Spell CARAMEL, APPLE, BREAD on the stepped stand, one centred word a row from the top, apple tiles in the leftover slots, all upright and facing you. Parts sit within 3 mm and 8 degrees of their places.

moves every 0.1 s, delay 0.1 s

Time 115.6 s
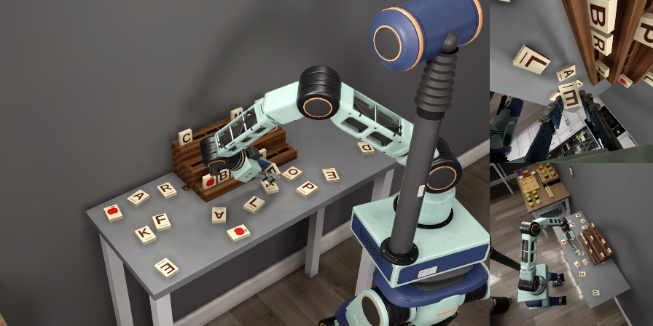C538 R517783609553562557451467581039e539680544

R488497513512468482500e497514466
R490498513511468483500e501511466
R492500513511467485500
R493500512511466487500
R495501511509466489500
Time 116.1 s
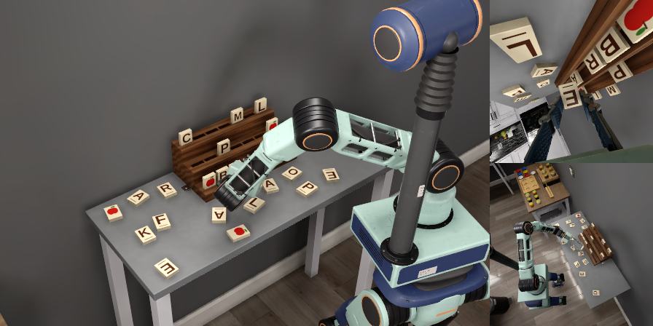C538 R511781617524531592408478531039e538688527

R496502510508467490500
R499503509506470492500
R500503508505473494500
R502503508503475495500
R502504507502477496500
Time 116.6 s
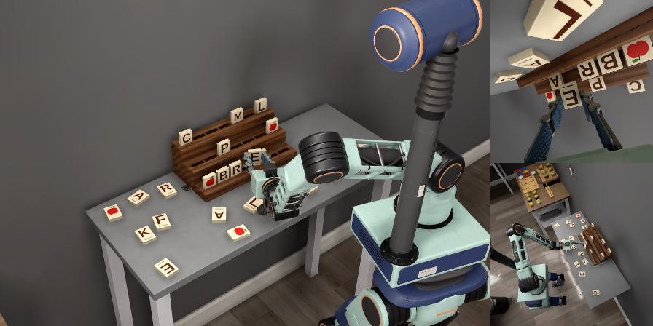C538 R508782622476517596403493477039e541697509

R501506507501479497500
R500508506500482498500
R499510505499489499500
R499511504500495499500
R499507502
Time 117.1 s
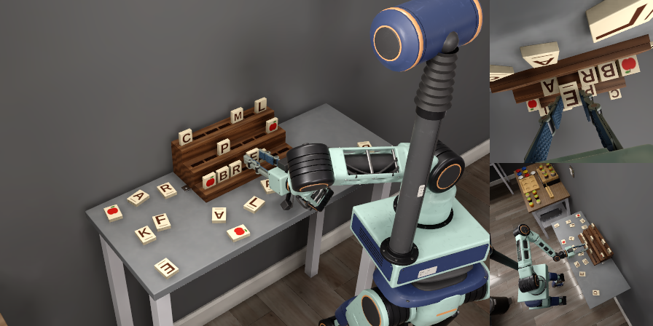C538 R508785625442517580419499441039e534706515

hold
R501500500499500500500
hold
hold
hold
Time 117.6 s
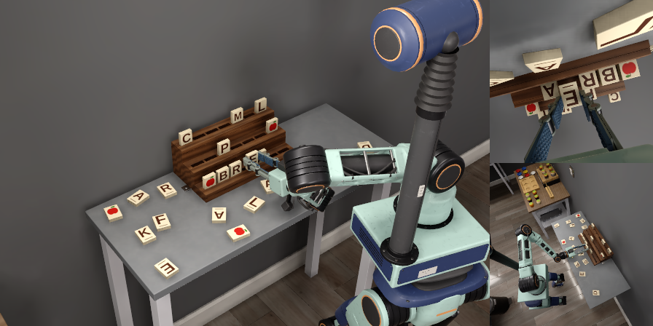C538 R508787626441517579420500440039e533708516

hold
R500501500
R500502500
R500504500500499500500
R500504500
R500504500
R500504499
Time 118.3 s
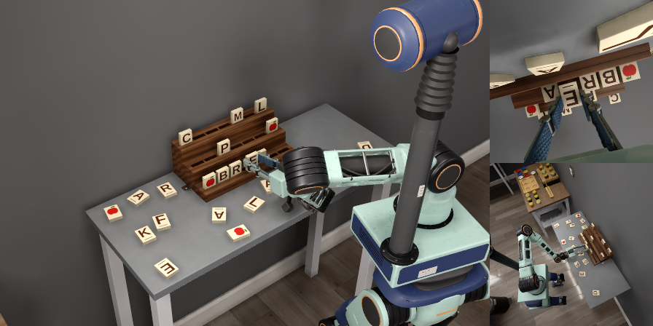C538 R508788626440517578421500439039e533710516

R500504500
R500504500
R500503500
hold
hold
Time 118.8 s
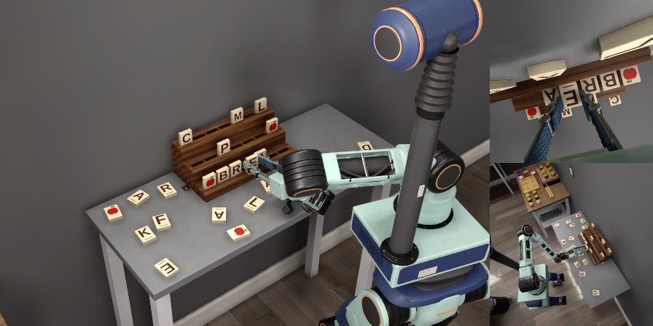C538 R508790626440517578421500439039e532712516

R499501500500500500514
hold
R500500500
hold
R500500500
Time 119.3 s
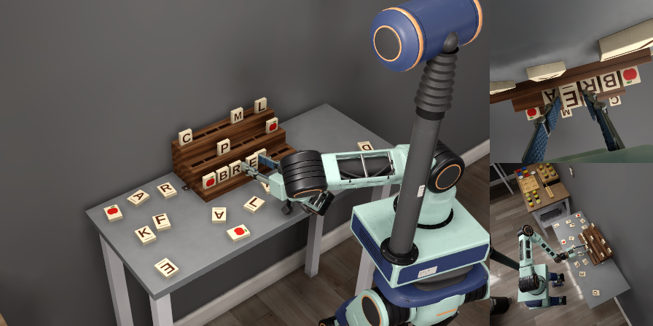C538 R508790626440517578421500439053e532712516

hold
hold
R504498496
R507495491500501500500
R509490486500506501500e512485481
R509486485500512502500
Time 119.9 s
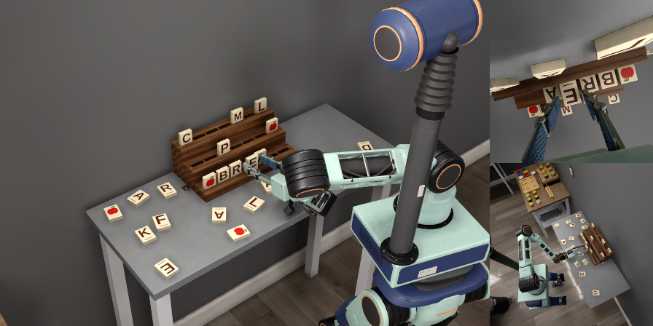C538 R510789623441517579420500441053e533711515

R505485488500519503500
R500487493499525503473
R497490495497527502500
R495491497495528502500
R494491500492530502500
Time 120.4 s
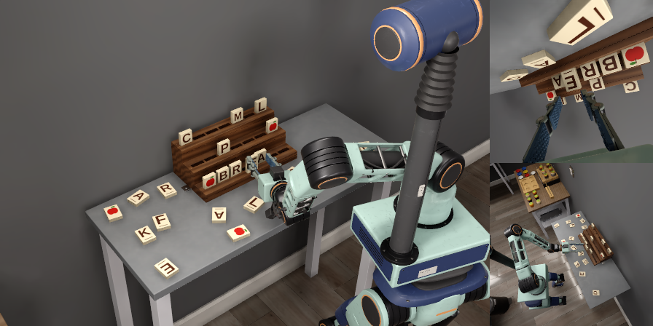C538 R511782618476517596403494477041e542697507

R493490503488531502500
R493488505484532502500
R493488507481532503500
R493490509479530505500
R494492511477528507500
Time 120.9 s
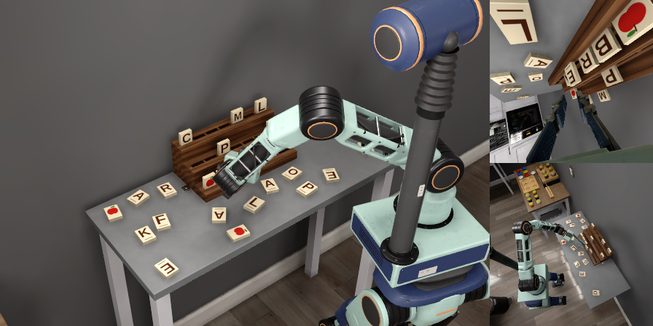C538 R508777619524540588405492530026e540682531

R495493513475525510500
R496495513474522512500
R498496513473519516500
R499499512473516519500
R502501511474513523500
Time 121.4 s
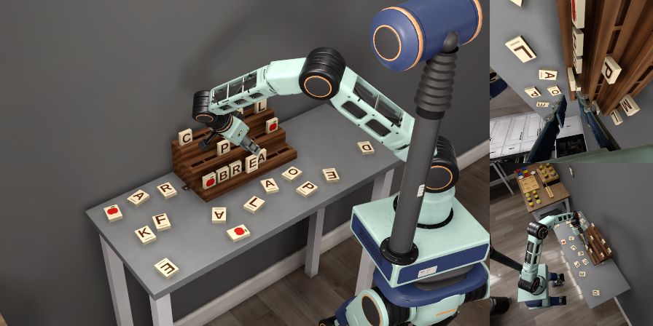C538 R504774625540583539430501571026e543675560

R503504509477509525500
R504505507482506524500
R504506506486504521500
R503508504491503514500
R502509502496502508500
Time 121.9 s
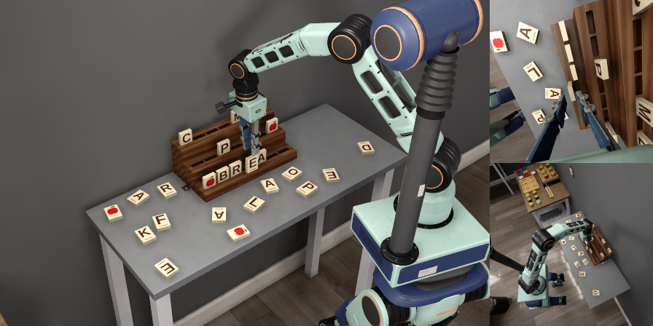C538 R505776630505600503439501579026e561664580

hold
R501502500
R501500501500500500500
hold
hold
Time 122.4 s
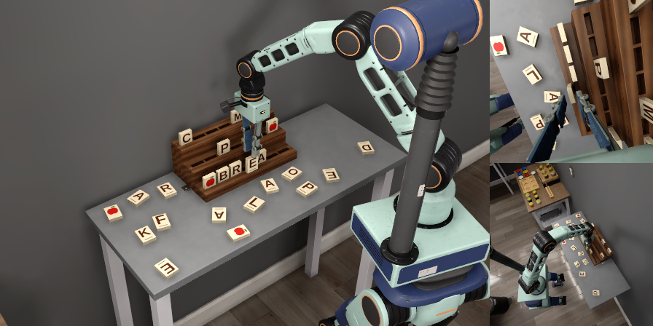C538 R506778630500600501440500580026e564663583

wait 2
R501506500
R501512500499500500500
R501515500
R500514501
R500511500
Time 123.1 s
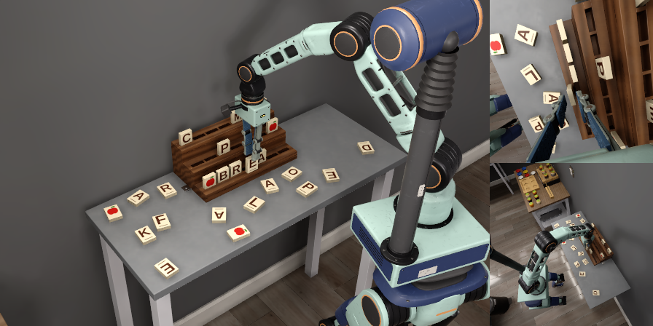C538 R506782630500600500440500580026e563664584

R500506500
hold
R500501500
R500501500500500500474
hold
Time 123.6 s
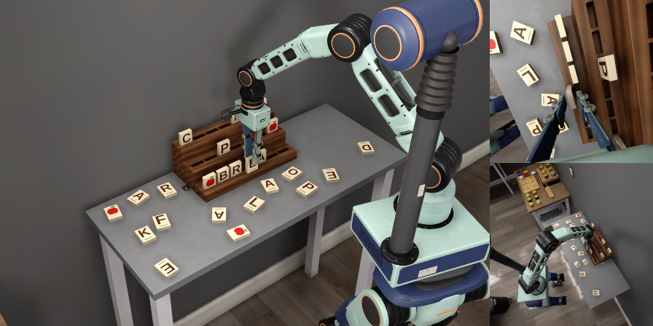C538 R506785630500600500440500580026e562666585

hold
hold
hold
hold
hold
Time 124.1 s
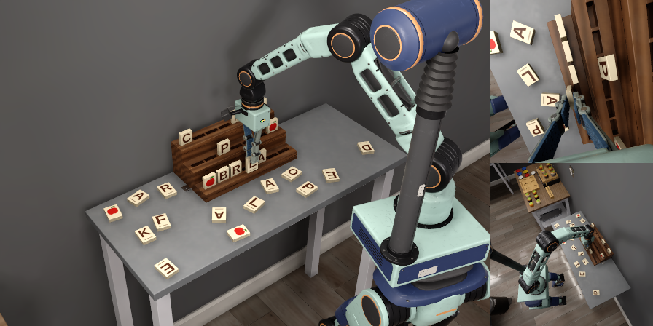C538 R506785630500600500440500580011e562666585

hold
R499496501
R497492503
R494492507e497502499
R492494509e495505501
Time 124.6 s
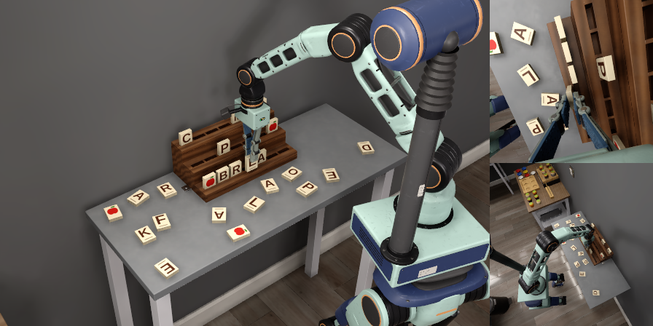C538 R505784630500600500440500580011e562665585

R494497507
R497499504
hold
R499500501
hold
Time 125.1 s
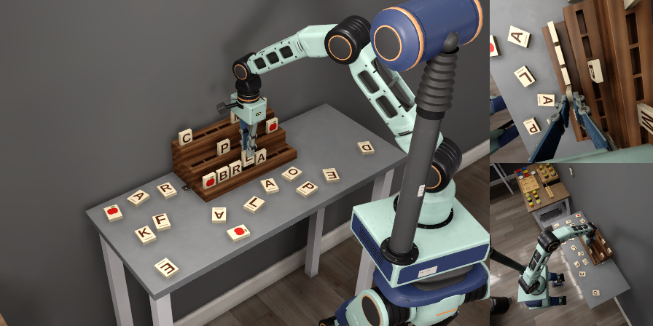C538 R503782633500600500440500580011e561667586

hold
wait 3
R501500500500499500500
R501502499
R500503499
R500504500
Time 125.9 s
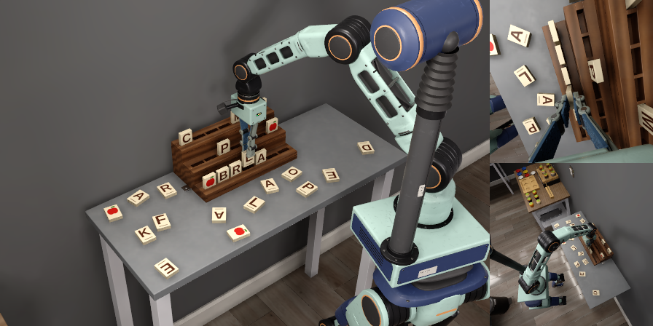C538 R503783633500600500439500579011e561667586

R500505500
R500505500
R500505500
R500505500
R500505500
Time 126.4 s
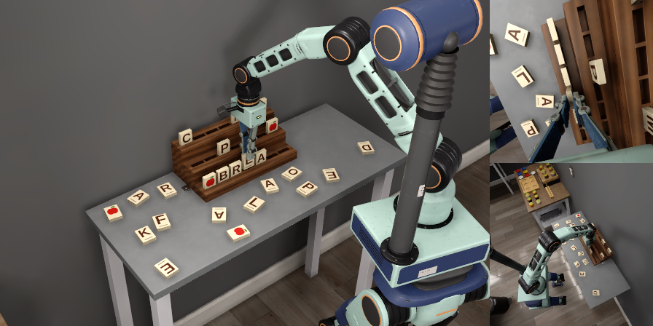C538 R503785633500600500439500579011e560668586

R500505500
R500505500
R500505500
R500505500
R500505500
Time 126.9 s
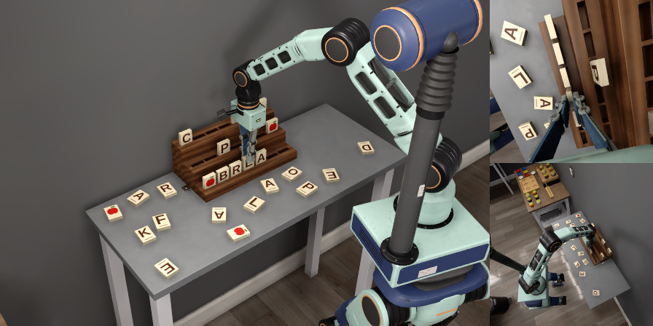C538 R503788633500600500439500579011e559669587

hold
R500501500
hold
hold
R500501500500500500511
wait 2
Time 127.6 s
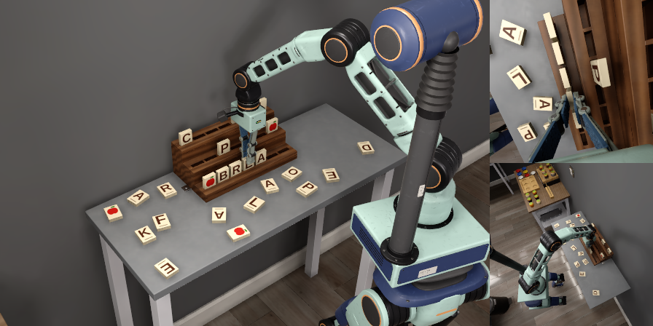C538 R503789633500600500439500579014e559670587

hold
hold
hold
R500495500
R500489500
R501478501
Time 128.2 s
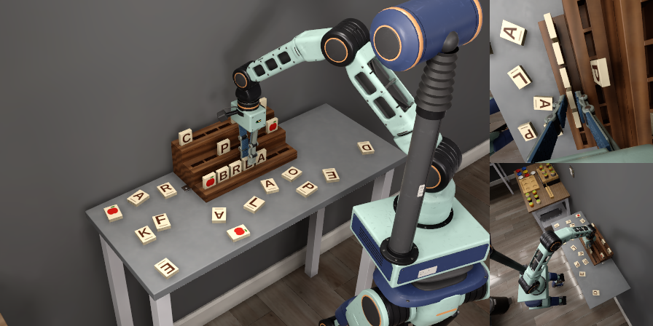C538 R503788633500600500439500579022e559670587

R504469502
R511462503
R518459504
R522464504
R522472505
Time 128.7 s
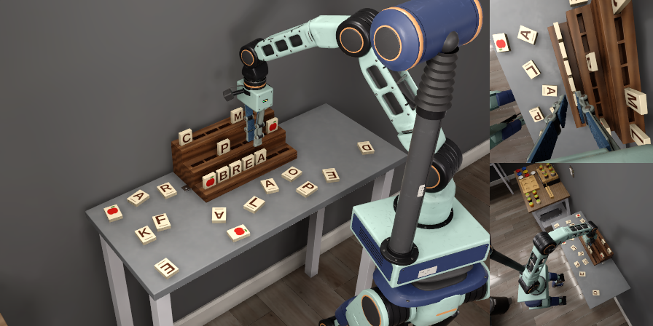C538 R508770635500600500439500579022e567662584

R515485504
R509496502
hold
hold
hold
B500501501
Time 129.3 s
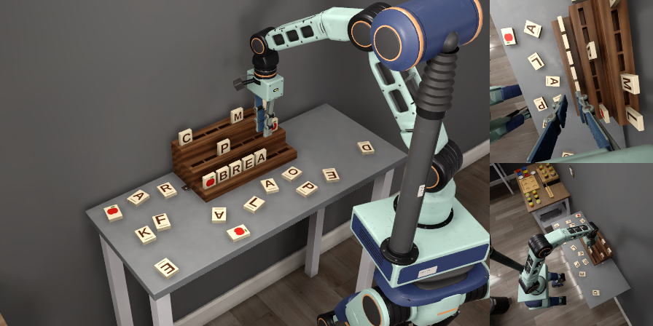C538 R515764636500600500439500579022e573657582

B500504502
R500500500 B499508505
B499513508
B498518511
B498522513
